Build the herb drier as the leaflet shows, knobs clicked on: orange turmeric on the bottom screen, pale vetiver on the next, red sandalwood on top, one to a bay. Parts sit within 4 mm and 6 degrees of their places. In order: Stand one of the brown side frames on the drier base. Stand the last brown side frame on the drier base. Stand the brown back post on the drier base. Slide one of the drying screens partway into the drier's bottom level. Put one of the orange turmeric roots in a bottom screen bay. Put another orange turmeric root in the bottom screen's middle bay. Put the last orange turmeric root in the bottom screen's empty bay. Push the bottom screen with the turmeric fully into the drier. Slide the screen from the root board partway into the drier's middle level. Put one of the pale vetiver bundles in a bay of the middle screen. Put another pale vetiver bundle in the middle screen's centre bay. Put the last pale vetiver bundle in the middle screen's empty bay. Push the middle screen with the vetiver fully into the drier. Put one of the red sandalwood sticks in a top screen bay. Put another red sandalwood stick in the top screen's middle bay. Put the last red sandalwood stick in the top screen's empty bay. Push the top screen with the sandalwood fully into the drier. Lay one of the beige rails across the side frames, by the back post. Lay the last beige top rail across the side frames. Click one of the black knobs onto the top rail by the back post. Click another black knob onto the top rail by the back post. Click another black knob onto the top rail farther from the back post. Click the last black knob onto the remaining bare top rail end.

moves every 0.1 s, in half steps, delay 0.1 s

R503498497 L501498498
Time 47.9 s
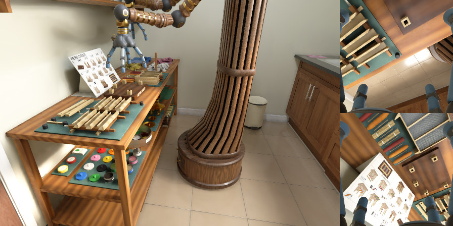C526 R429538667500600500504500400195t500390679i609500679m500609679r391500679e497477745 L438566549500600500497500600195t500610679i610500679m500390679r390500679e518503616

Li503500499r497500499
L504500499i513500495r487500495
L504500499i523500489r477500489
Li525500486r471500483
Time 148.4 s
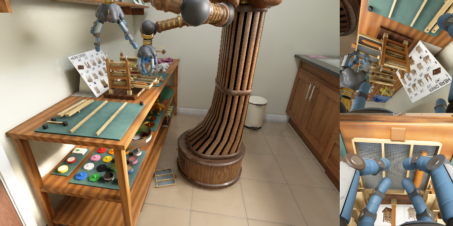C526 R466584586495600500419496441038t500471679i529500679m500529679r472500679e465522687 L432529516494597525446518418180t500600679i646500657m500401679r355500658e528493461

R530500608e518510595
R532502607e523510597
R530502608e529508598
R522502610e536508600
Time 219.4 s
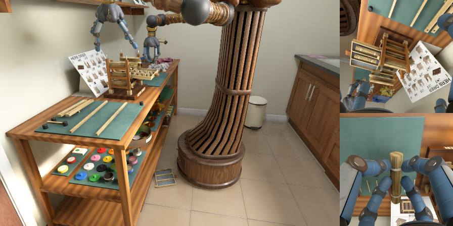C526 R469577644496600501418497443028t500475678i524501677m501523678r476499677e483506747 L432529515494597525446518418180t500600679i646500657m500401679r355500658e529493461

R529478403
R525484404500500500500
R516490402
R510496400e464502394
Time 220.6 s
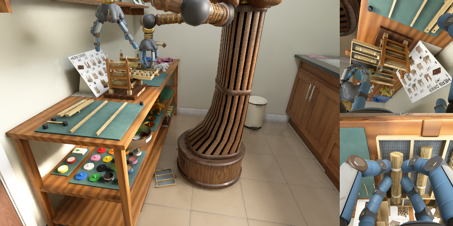C526 R466577599496600502418498443028t500475678i524501677m501523678r476499677e465507702 L432529516494597525446518418180t500600679i646500657m500401679r355500658e528493461

hold
hold
R505508503499500502500e500498500
R507516504
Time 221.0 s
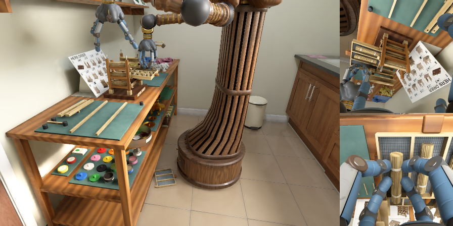C526 R465577599496600501418497443028t500475678i524501677m501523678r476499677e465508702 L432529515494597525446518418180t500600679i646500657m500401679r355500658e529493461

R507520504
R507520504501498502500
R505512503
R504502501
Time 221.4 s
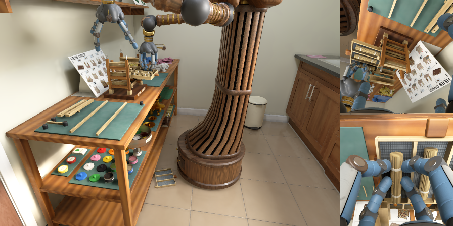C526 R466582599494600501418496443028t500475678i524501677m501523678r476499677e465509702 L432529515494597525446518418180t500600679i646500657m500401679r355500658e529493461

hold
hold
Rt500506497i495496497m496493496r506504497
Rt500502499i498498499m498498499r502502499
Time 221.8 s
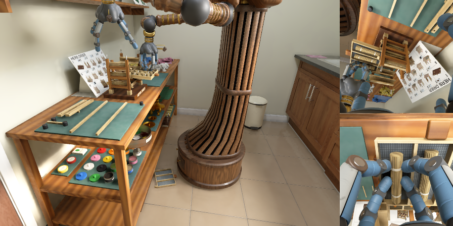C526 R466582599494600501418496443028t500475678i524501677m501523678r476499677e465509702 L432529515494597525446518418180t500600679i646500657m500401679r355500658e529493461

Rt500499500i501500500m500501500r499500500
Rt500498500m500501500r499500500
Rt500498500i502499500m499502500r498501500
Rm499502500r498501500
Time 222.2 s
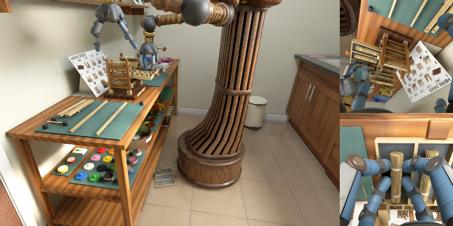C526 R466582599494600501418496443031t500473679i525502677m502524678r475498678e465509702 L432529515494597525446518418180t500600679i646500657m500401679r355500658e529493461

Rt500499500
R501494502i501499500
R502490501i501499500
R504480501
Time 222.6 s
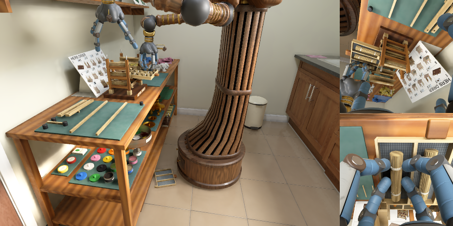C526 R466581599494600501418496443034t500472679i526501677m501526678r473499678e465509702 L432529515494597525446518418180t500600679i646500657m500401679r355500658e529493461

R508468498r501500500
R514458490502500506500m500502500
R523456477501500512500t500499500i501500501r499501501e491462461
R532472458504502522500m499502501
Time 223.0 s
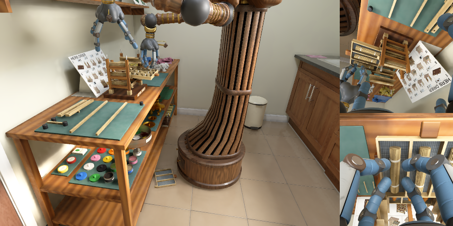C526 R468574597491600502418493443035t500472679i527500677m501527678r474499678e464506700 L432529516494597525446518418180t500600679i646500657m500401679r355500658e529493461

R536496442506504529500i502500501m499502501r498501501
R535508440505502532500i501500501
R532510450504502528500
R522514467503502520500r499500500
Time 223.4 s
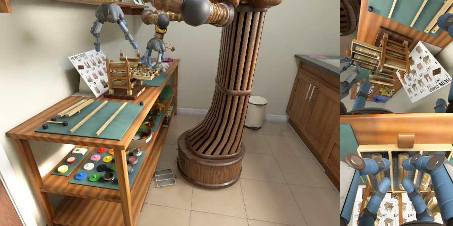C526 R474573585470595506420479444038t500471679i529500678m500529679r472500679e462499682 L432529515494597525446518418180t500600679i646500657m500401679r355500658e529493461

R514518484501500512500
R507512496
hold
R502498501500500500500
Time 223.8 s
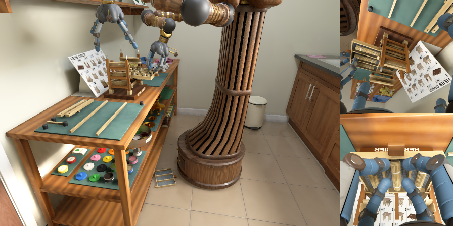C526 R476576581463593507422473444038t500471679i529500679m500529679r471500679e463500672 L432529516494597525446518418180t500600679i646500657m500401679r355500658e528493461

hold
R502500501t500497500i503500500m500503500r497500500
R502506501t500491500i509500500m500509500r491500500e501498496
R502512501t500489500i512500500m500512500r488500500
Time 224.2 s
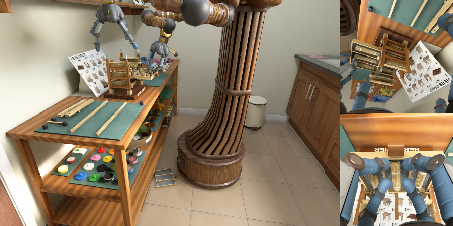C526 R476577581463593507422473444044t500468679i531500679m500531679r469500679e463499671 L432529515494597525446518418180t500600679i646500657m500401679r355500658e528493461

R503514503t500491500
R503514503
R502514501m500502500
R501514502
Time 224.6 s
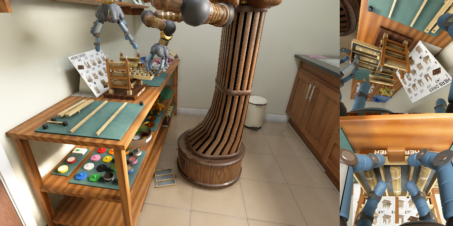C526 R476580581463593507422473444062t500459679i540500679m500541679r459500679e463501671 L432529515494597525446518418180t500600679i646500657m500401679r355500658e528493461

R499512502
R497510503
R495506504
R493500504
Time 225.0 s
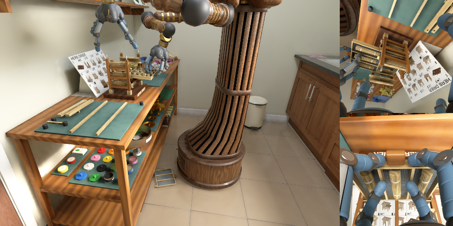C526 R475583581463593507422473444062t500459679i541500679m500541679r459500679e463503671 L432529515494597525446518418180t500600679i646500657m500401679r355500658e528493461

R489496505
R485494506
R483494505
R481492505i499500500e500492506
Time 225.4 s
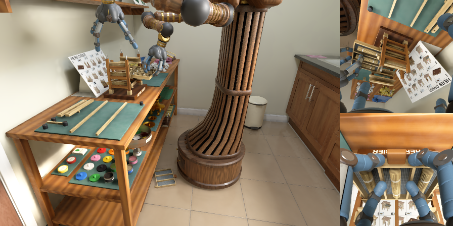C526 R472582582463593507422473444062t500459679i541500679m500540679r459500679e463503673 L432529515494597525446518418180t500600679i646500657m500401679r355500658e528493461

R479492506e500490506
R479492506e499494511
R473496507e500496508
R465496508500500500500
